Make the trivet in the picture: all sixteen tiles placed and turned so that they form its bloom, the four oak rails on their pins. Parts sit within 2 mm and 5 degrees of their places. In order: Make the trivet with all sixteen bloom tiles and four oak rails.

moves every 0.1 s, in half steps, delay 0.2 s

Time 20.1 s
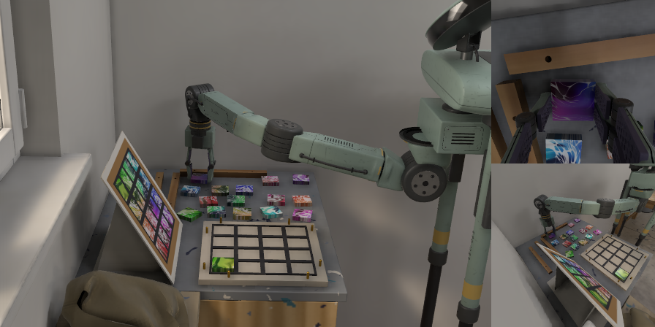C522 R473702738500600500600500490049e529648667

R534468436498470499500
R544484413498460499500
R552494399500452497500
R556500390501446498500
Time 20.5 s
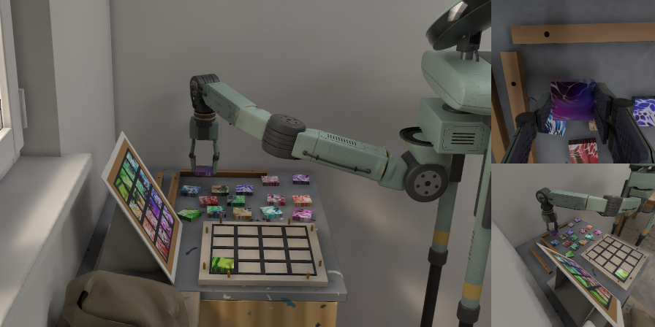C522 R478694728499600500600501507049e530642651

R559500385501444498500
R562500382500444497500
R562500382500442497500
R562500382500442497500e564486388
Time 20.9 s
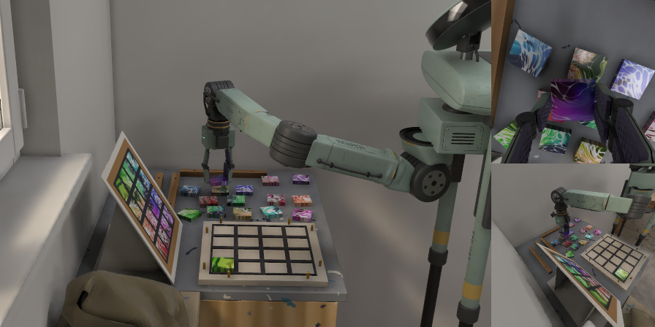C522 R489694705499600501590501544049e538638624

R561500383500444497500
R561500379500442497500
R562500382500442497500e584504403
R563500380500442497500e588522403
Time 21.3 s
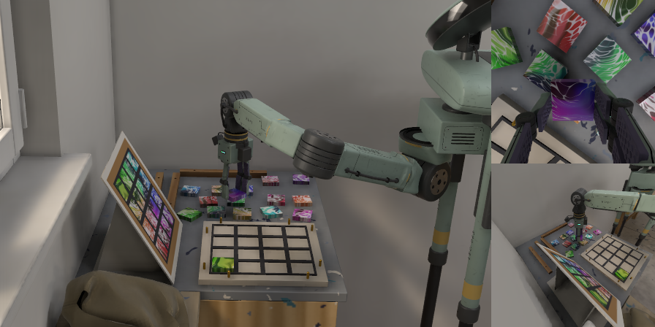C522 R502694681499600500566500575049e553634601

R562500382500442497500e595518414
R557500388500446497500
R554500396500450497500
R546502410500456497500
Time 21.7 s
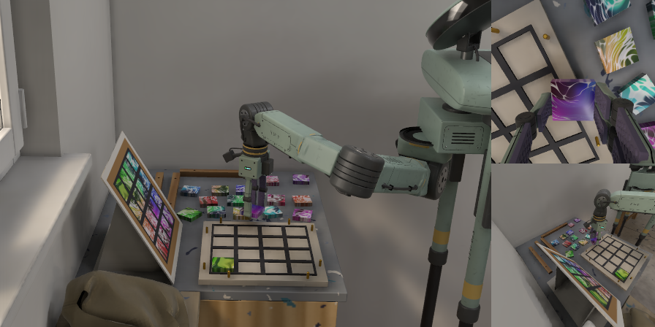C522 R515694656499600500530500595049e573637583

R536506427498464499500
R523508452498476499500
R514510471500486500500
R508510486
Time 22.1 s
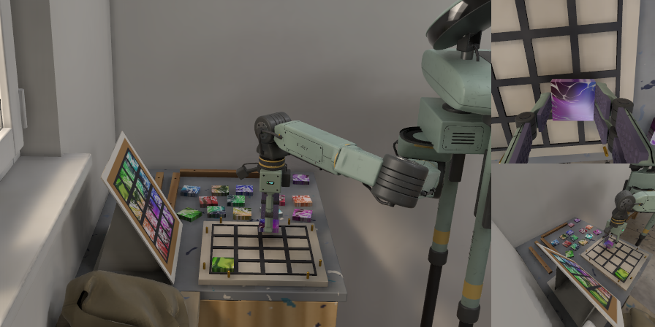C522 R523694639500600500502500600049e588637575

R503506492500496500500
R501502498
hold
hold
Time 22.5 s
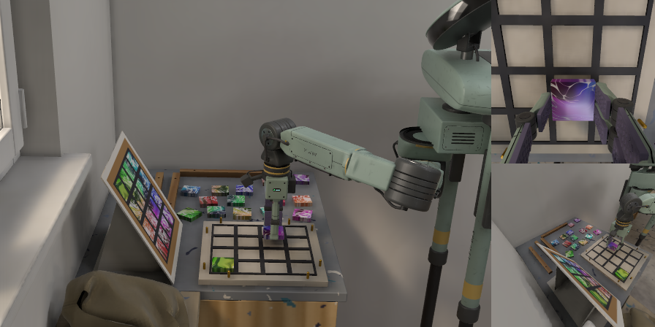C522 R525696636500600500497500600049e591637574

hold
R500510500500502500500
R500520500
R500524500500502500500
R500520500
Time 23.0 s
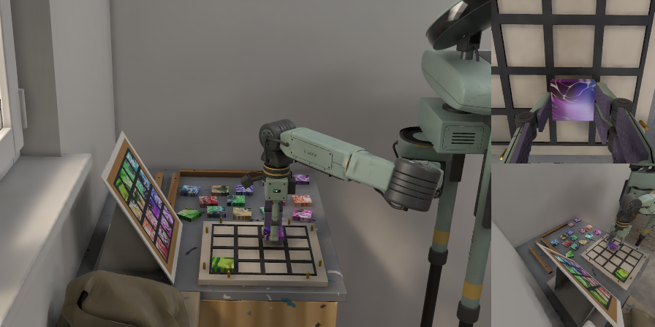C522 R525698636500600500497500600049e590638574

R500514500
R500508500
hold
hold
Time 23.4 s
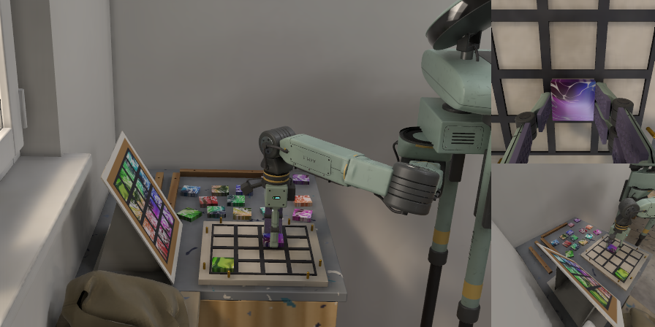C522 R525701636500600500498500600049e590640574

R500500500500500500510
R500500500500500500509
hold
hold
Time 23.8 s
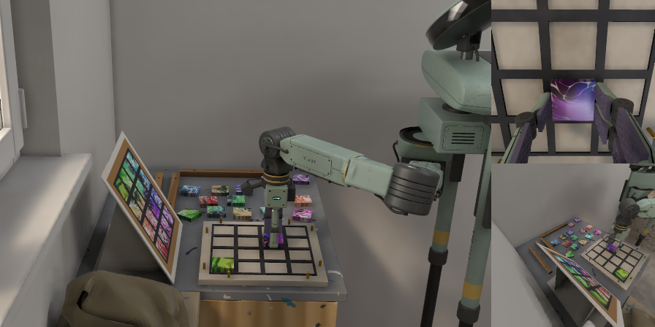C522 R525701636500600500498500600054e590640574

R500496500
R500486500
R502476507
R510470520500502500500
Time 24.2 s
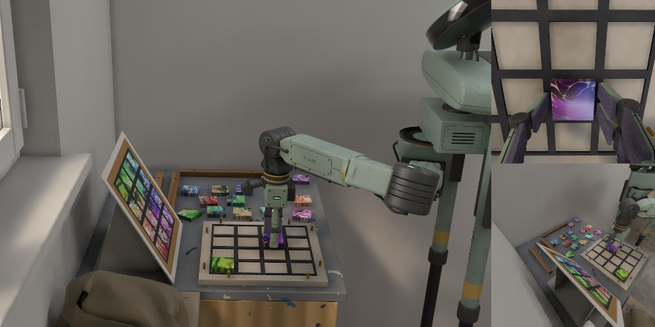C522 R525700636500600500498500600058e590639574

R522474548500506500500
R537484582500512500500
R548496607500514500500
R557500618501516498500e425508532
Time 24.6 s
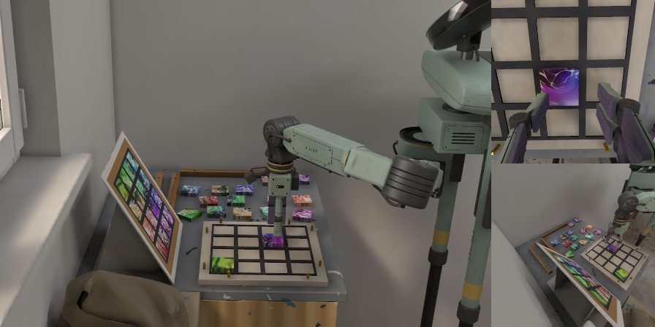C522 R529695645500600500502500600058e587635576

R557506618501516498500e410520538
R556514620501516498500e404504556
R550520608500514500500e416486560
R540524584500512500500e434488553
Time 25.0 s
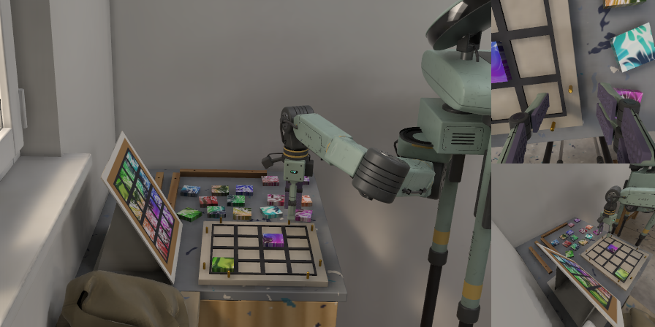C522 R541696670500600500513500599058e570635585

R527522554501508498500e457494535
R513516527
hold
hold
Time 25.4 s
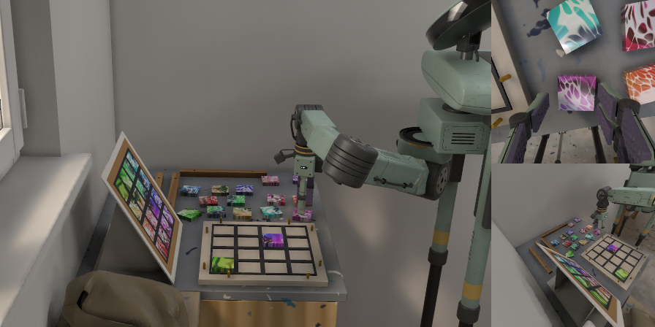C522 R547700683500600499519501598058e560633594

hold
hold
R499512502
R499522502
R500524500
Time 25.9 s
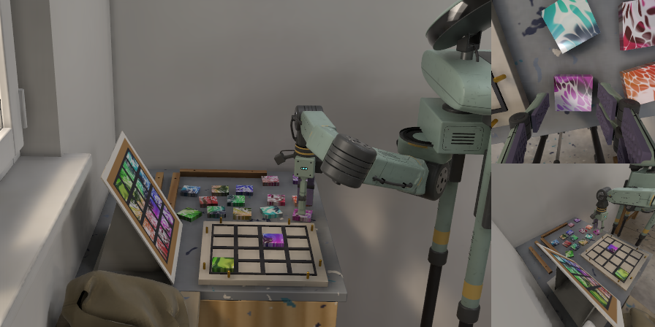C522 R547701682500600500519500598058e560633594

R500518500502500501500
R500512500
R500506500500500500460
R498502499500500500460
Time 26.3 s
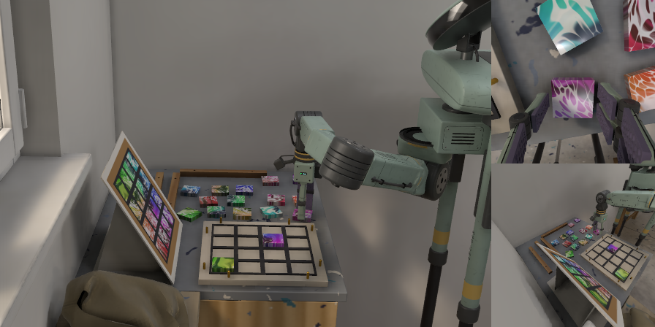C522 R547705683500600500519500598058e560635594

R498500499500500500460
R500500500500500500460
R500500500500500500490
R500500500500500500490
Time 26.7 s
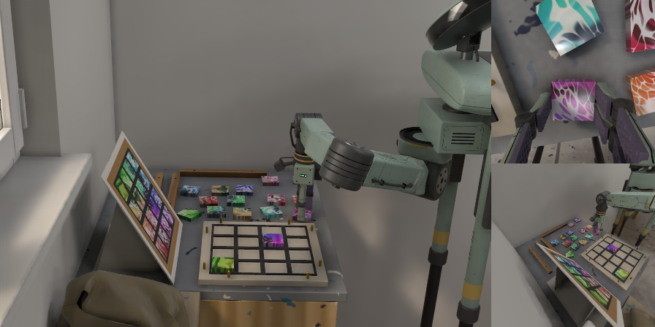C522 R547706683500600500519500598049e559635594

R500498500500500500490
R500486500
R500470497500502500500
R499454494500510500500
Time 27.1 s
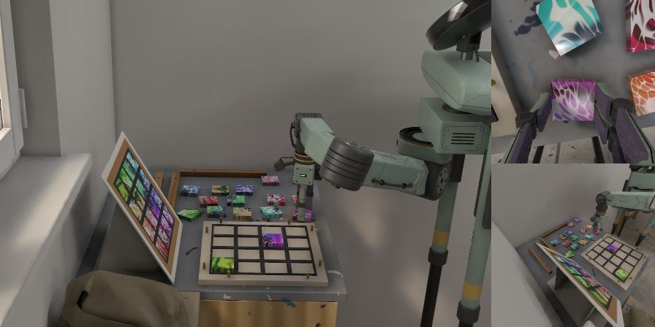C522 R547705683500600500519500598049e560635594

R498448489500520500500
R497456480500538500500
R497472470500554500500
R496488462498570499500
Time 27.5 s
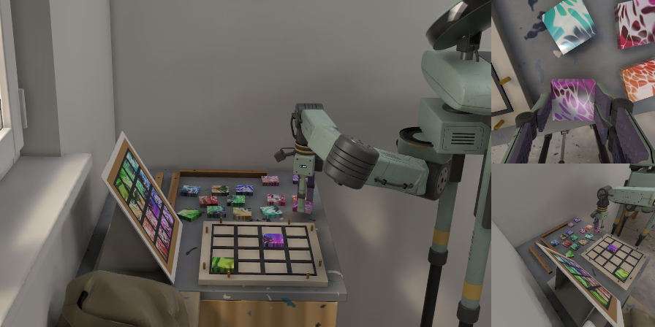C522 R546696681500600500529500596049e563634591

R493496455498582499500
R494500451500590500500
R493502448500594500500e529552464
R495500446499598502500e544520467
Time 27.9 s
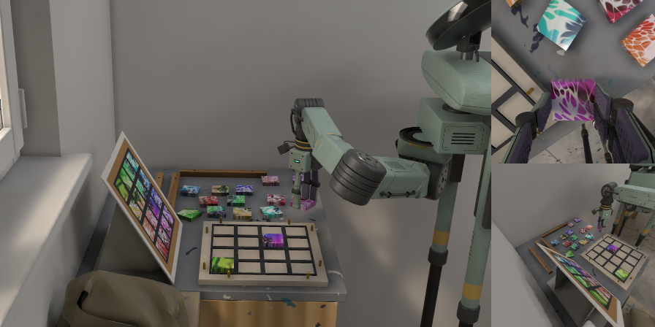C522 R545693673500600500572499569049e566645584

R493500448497596500500e550498469
R493500448499598502500e554494473
R491500449500596500500e552502473
R492500447500598500500e552502476
